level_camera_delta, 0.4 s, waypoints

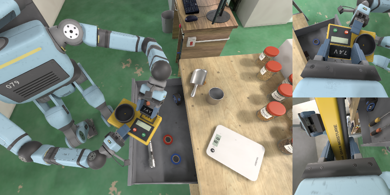R -149 633 178, 70 3 72, -2 100 -2, 42. L -50 537 228, -38 66 -65, -86 0 51, 59. Camera 1650, -8 88 48, 100 10 0

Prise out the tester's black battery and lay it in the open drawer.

R499497501502500498490 L524500506500494500490
